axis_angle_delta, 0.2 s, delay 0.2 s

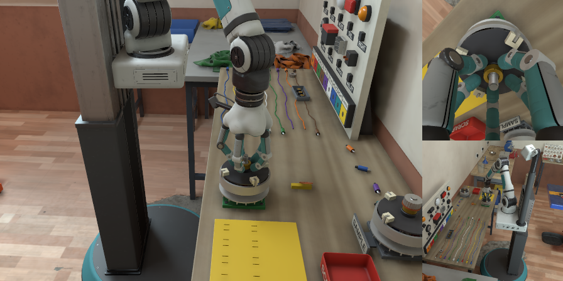R 319 -401 103, -1 0 -100, 99 -12 -1, 34, tips 0 -24 147, 23 -8 147, 15 21 146, -15 21 146, -23 -7 147. Base. Camera 235 -1089 565, 1 86 -51, 100 -1 0

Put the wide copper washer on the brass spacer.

position: 0.7 0.2 3.7; rotation: -0.94 0.05 0.32 0.8; gripper: 3.5; thumb: 0.0 -0.1 0.0; index: 0.1 0.0 0.0; middle: 0.0 0.1 0.0; ring: -0.1 -0.1 0.0; little: 0.0 0.0 0.0
